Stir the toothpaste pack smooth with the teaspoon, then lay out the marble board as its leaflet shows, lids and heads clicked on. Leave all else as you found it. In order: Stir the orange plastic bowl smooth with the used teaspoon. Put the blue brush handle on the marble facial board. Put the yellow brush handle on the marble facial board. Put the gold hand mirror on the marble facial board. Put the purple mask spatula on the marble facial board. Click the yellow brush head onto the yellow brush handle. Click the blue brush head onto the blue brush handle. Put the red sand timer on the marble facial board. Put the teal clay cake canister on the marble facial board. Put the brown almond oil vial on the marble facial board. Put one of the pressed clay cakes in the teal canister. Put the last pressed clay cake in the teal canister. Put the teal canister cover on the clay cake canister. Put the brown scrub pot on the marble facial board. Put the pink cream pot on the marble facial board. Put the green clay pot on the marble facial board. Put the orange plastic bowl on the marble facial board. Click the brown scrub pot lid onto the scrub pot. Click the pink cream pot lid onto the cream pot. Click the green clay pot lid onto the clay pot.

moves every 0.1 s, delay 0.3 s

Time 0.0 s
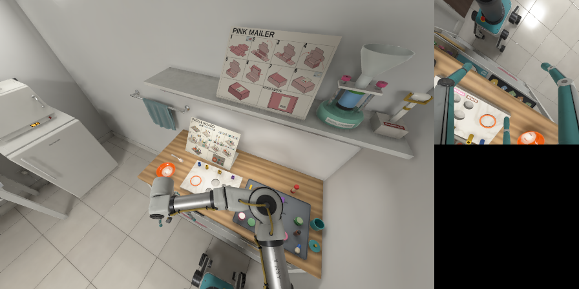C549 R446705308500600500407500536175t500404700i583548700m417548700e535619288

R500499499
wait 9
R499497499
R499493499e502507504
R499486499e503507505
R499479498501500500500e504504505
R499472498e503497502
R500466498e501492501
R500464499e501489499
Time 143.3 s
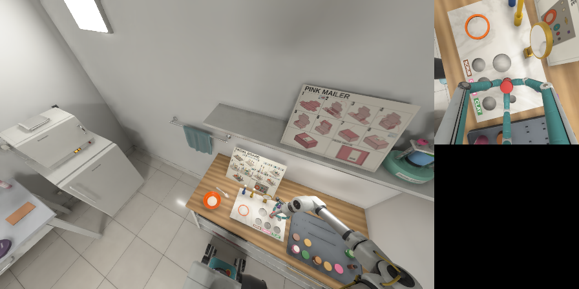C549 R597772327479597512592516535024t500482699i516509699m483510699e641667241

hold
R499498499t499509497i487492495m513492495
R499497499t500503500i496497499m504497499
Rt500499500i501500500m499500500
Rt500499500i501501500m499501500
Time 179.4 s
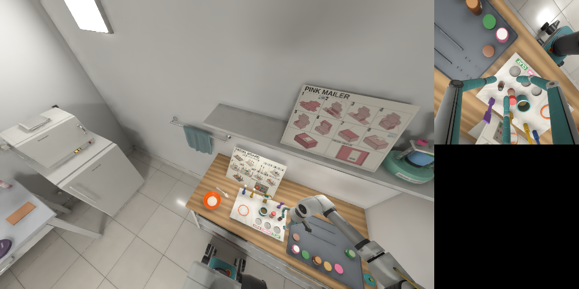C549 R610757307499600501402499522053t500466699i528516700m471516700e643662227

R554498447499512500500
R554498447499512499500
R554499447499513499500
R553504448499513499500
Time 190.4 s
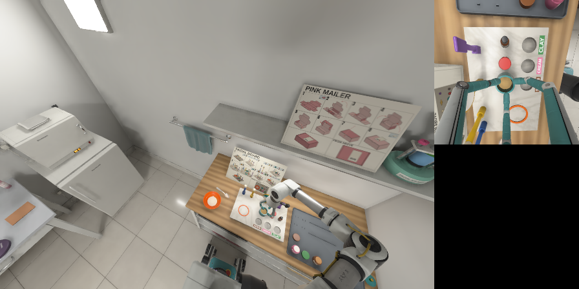C549 R586766330501600498420500440032t500478700i520512700m481511700e633667263

R560497458496488498500t500502499i496498499m504498499e516494446
R560498458497488498500t500499501i501501501m499501501e513495447
R560498457496487498500
R560498457497487497500
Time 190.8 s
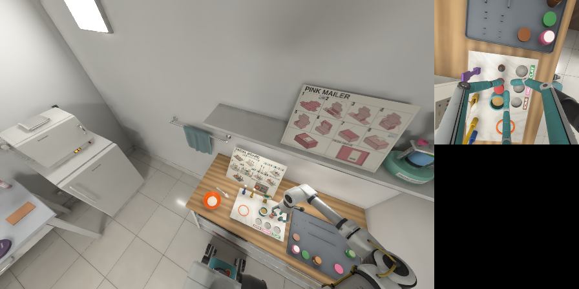C549 R603762319504600495428499430023t500482699i515509699m484509699e639663249

R559498457497487497500
R559499457497488497500
R559499457497488498500
R560499458496488498500i501500500
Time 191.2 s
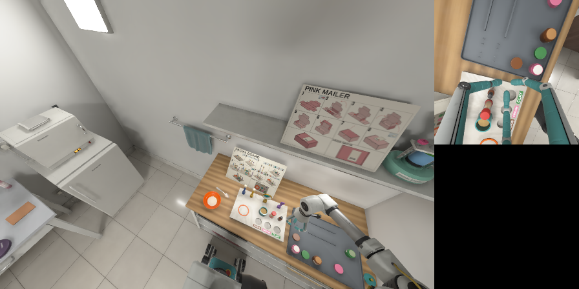C549 R623761305507599492439498421024t500481700i516509699m484509699e642662232

R560499458496488498500
R560499458497487497500
R560498457497487497500
R560498457497487497500
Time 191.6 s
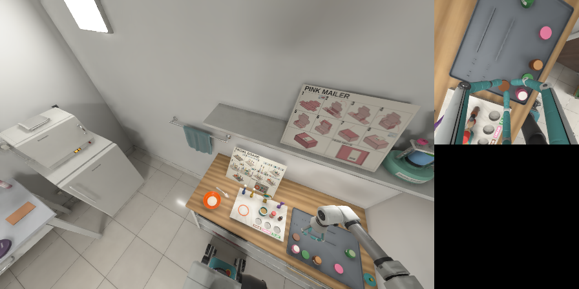C549 R642761292510599490449496414024t500481700i516509699m484509700e643662217

R560498457497488497500
R560498458497488497500
R560498458497488497500
R559498457497487498500
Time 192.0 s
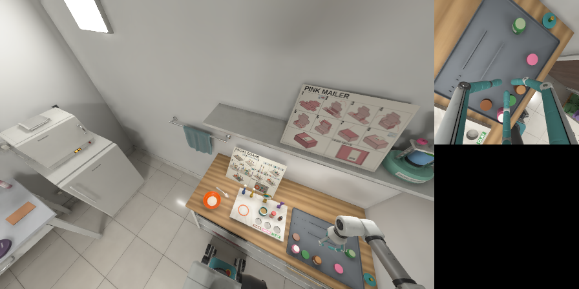C549 R661761279514598488462494408024t500481700i517509699m484509700e642662205

R560498457497487498500
R560499457497488497500
R560498457497488497500
R559500457497488497500
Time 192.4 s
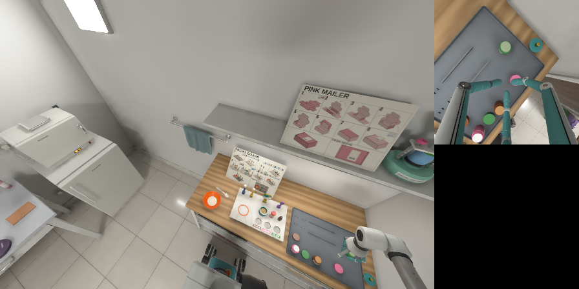C549 R681761266517598487474492404024t500481700i517509699m484509700e640662196

R558507458497487497500
R554517461497487497500
R545532467497488497500
R535542474497489497500
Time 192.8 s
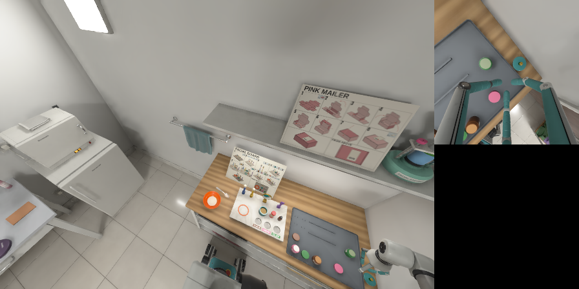C549 R700762253521597487487489401024t500481700i517509699m484509700e638662192

R522541483498491498500e507507522
R512533490499493498500e505507519
R505519495e503504513
Re503503509
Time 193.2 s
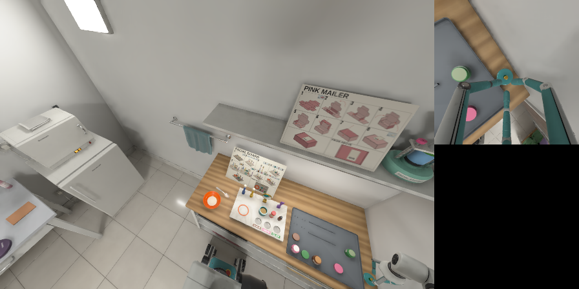C549 R715772244524596486499486401024t500481700i517509699m484509700e639664194

hold
hold
hold
R497498500
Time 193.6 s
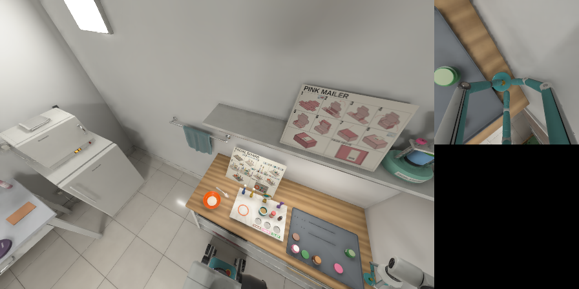C549 R717779242526596487504485401024t500481700i517509699m484509700e640665198

R497499500
R497503501
R496509502
R497515502
R497518501
